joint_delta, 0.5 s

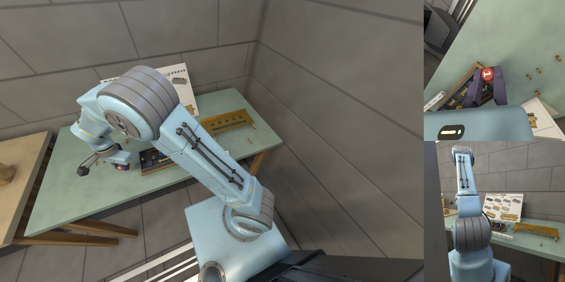R joints -48 34 -3 95 -3 62 55, 400 407 99, -14 10 -99, 56 83 0, 19. Torso joints 475. Base. Camera 9 156 615, 57 -23 -79, -38 -93 0

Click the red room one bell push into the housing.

R693463550620810437452491
